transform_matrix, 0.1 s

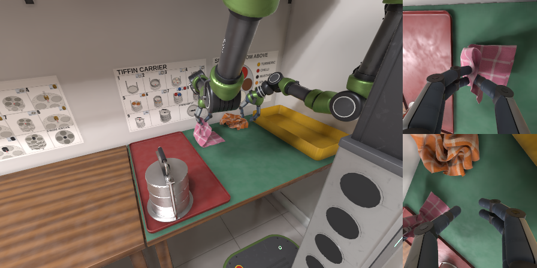R 544 -130 122, 20 17 -97, -62 -74 -26, 32, tips 0 -25 145, 12 24 147, -12 24 147. L 620 110 111, 5 23 -97, -1 -97 -24, 0, tips 0 6 143, 12 -5 144, -12 -6 144. Base. Camera -228 466 570, 80 -33 -50, -40 -92 -4
right matrix: 0.761 -0.618 0.199 0.544 -0.647 -0.744 0.168 -0.130 0.045 -0.256 -0.966 0.122; gripper: 0.032; thumb: 0.000 -0.025 0.145; index: 0.012 0.024 0.147; middle: -0.012 0.024 0.147
left matrix: 0.999 -0.009 0.047 0.620 -0.020 -0.972 0.235 0.110 0.043 -0.235 -0.971 0.111; gripper: 0.000; thumb: 0.000 0.006 0.143; index: 0.012 -0.005 0.144; middle: -0.012 -0.006 0.144
base: 0.000 0.000 0.000

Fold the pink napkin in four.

right matrix: 0.761 -0.617 0.199 0.545 -0.647 -0.743 0.168 -0.131 0.044 -0.257 -0.965 0.121; thumb: 0.000 -0.026 0.145; index: 0.012 0.025 0.146
left matrix: 0.995 -0.011 0.101 0.621 -0.045 -0.942 0.333 0.087 0.092 -0.336 -0.937 0.099; thumb: 0.000 -0.010 0.134; index: 0.012 0.004 0.140; middle: -0.012 0.003 0.140
